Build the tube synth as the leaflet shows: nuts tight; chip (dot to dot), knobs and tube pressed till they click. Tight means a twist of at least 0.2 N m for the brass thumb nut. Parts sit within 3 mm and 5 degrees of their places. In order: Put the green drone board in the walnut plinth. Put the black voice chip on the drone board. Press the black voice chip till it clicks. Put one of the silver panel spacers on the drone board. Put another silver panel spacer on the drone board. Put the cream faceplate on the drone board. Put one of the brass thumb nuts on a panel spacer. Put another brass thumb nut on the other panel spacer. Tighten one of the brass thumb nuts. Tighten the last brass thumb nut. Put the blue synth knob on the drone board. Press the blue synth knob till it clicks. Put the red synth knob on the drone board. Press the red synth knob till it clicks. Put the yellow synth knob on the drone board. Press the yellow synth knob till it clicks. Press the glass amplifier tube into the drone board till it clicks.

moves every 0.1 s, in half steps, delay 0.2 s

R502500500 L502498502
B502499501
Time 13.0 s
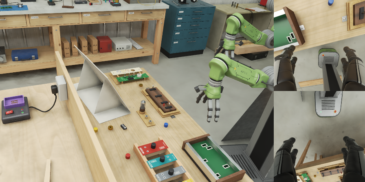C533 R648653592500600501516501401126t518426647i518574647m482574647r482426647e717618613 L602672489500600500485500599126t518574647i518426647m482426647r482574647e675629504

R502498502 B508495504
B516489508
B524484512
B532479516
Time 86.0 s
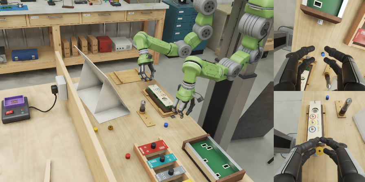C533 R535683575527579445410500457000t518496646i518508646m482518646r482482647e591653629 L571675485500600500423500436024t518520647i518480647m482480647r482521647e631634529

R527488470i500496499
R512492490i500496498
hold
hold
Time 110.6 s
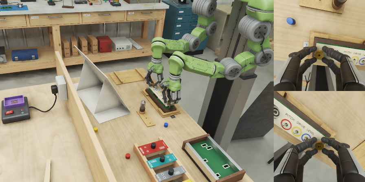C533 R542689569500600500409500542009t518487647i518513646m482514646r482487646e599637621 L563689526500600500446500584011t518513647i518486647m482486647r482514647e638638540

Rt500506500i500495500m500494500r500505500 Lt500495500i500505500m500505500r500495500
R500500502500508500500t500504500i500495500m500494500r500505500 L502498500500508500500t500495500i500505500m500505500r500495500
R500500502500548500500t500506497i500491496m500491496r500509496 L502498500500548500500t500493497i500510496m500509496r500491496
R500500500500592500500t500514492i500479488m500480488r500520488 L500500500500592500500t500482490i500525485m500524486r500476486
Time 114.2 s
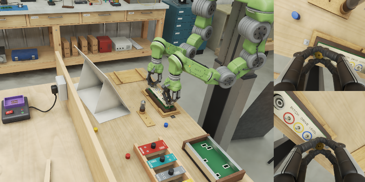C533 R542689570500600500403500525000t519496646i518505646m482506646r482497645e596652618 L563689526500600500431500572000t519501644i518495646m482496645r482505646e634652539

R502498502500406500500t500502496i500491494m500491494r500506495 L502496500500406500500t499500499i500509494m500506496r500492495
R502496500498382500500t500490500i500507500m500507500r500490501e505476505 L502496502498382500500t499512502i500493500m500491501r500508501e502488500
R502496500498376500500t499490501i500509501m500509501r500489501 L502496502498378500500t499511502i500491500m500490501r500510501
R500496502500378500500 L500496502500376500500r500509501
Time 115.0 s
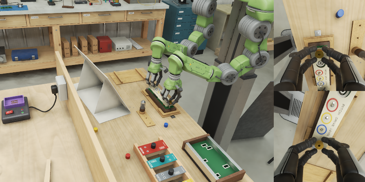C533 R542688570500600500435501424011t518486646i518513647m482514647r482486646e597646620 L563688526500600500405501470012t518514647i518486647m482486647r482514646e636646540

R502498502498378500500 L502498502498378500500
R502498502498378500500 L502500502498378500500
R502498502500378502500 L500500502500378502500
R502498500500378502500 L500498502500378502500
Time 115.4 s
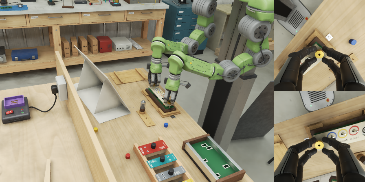C533 R542688569500600500529500404013t518486647i518515647m482515647r482485647e598642620 L563688526500600500474500404013t518514647i518485647m482485647r482515646e637641540

R500498500500378500500e500492500 L502498500500378500500e500488500
R500500502500376500500e498502498 L502498500500376500500e498500500
R502500502500378500500 L502500500500378500500
R502498500500378500500e502480502 L502498502500378500500e500500500
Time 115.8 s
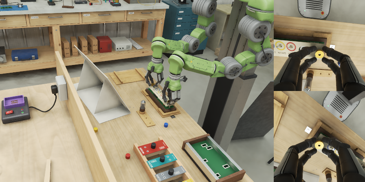C533 R542688570500600500593500462013t518486647i518515647m482515647r482485647e598639621 L563688526500600500558500419013t518514647i518485647m482485647r482515646e638637540

R502498500500378500500e500484500 L502498502500378500500e498506500
R502498502498376500500 L502500502500376502500
R502500502498378500500e502496502 L502500502500378502500e500498500
R500498502498378502500e500502500 L502498500500378500500e498502498
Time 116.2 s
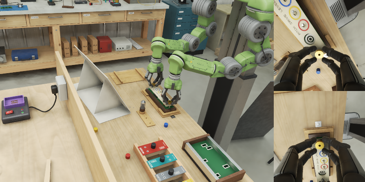C533 R542688569500600501588499548013t518486647i518515647m482515647r482485647e598637621 L563688526500600500600500494013t518514647i518485647m482485647r482515646e638637540

R502498500500378502500e500506498 L500498500500378500500e496500499
R502498500500378500500 L500498500500378500500e498502500
R502500502500376500500e498500498 L502500502500376500500e500502500
R500502502500376500500 L502502502500376500500e500504500
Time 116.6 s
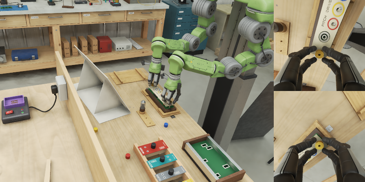C533 R542688570500600500519500598013t518486647i518515647m482515647r482485647e599637621 L563688526500600500568500573013t518514647i518485647m482485647r482515646e638637540

R502502502498378500500e500506500 L502502502500378500500
R502500500498378500500 L502500502500378500500e502498500
R502502502500384500500e500502500 L502502502500384500500
R500500502500426500500 L500500500498426500500
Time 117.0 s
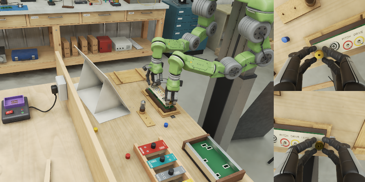C533 R542689570500600500436500576013t518486647i518515647m482515647r482485647e599636621 L563688526500600500486500599013t518514647i518485647m482485647r482515646e638637540

R500500502500472500500 L502500500498472500500
hold
hold
R502500500t500503500i500497500m500497500r500503500 Lt500496500i500503500m500503500r500498500
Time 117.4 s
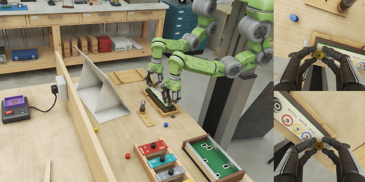C533 R542689570500600500405500532013t518486647i518515647m482515647r482485647e599636621 L563689526500600500437500577013t518514647i518485647m482485647r482515646e638636540

Rt500505500i500495500m500495500r500505500 Lt500494500i500506500m500505500r500496500
Rt500505500i500495500m500494500 Lt500494500m500505500r500496500
R502498502t500505500i500495500m500494500r500505500 Lt500494500i500506500m500505500r500495500
Rt500505500i500495500m500494500r500505500 Lt500495500i500506500m500505500r500495500
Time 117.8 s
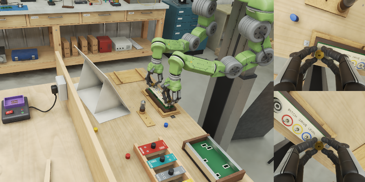C533 R542689570500600500405500531007t518489647i518512647m482512647r482488647e599636621 L563689526500600500436500577006t518510647i518488647m482488647r482513646e638636540

Rt500505500i500495500m500495500r500505500 Li500506500m500505500
Rt500502500i500497500m500498500r500503500 Lt500497499m500505499r500495500
Rt500511495i500484493m500484492r500516493 Lt500492497i500510496m500509496r500492497
Rt500518490i500474485m500474485r500525486 Lt500479488i500528483m500527484r500474485
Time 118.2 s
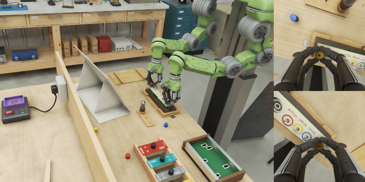C533 R542689570500600500405500531000t518494647i518508647m482507648r482492647e599636621 L563689526500600500436500577000t518506648i518493648m482493647r482508647e638636540

Lt500472482i500538472m500536474r500465475
R500498500500508500500t500520489i500472483m500471483r500528483 L500500502500508500500t500470479i500542467m500539470r500461470
R502498500500548500500t500523486i500468479m500468478r500532479 L502498502500548500500t500468476i500546461m500542465r500457465
R502498502500594500500t500523486i500468478m500468477r500532478 L502498502500594500500
R502498502500618500500t500524484i500467476m500466475r500533476 L502498502500618500500
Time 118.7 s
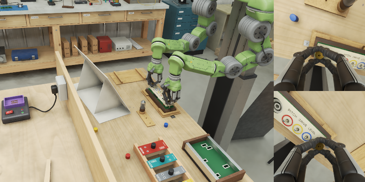C533 R542689570500600500405500532000t518496646i518504646m482504646r482494646e599636621 L563689526500600500437500577000t518503646i518494647m482496645r482506646e638636540

R502498502500624500500t500527482i500463472m500462471r500537472e498510498 L500498502500624500500e494524499
R502498500500624500500t500530479i500460467m500459466r500540467 L502498500500624500500
R502498500500624500500t500531477i500459465m500457463r500541465 L502498502502624500500
R502498500500624500500i500459465 L502498500500624500500
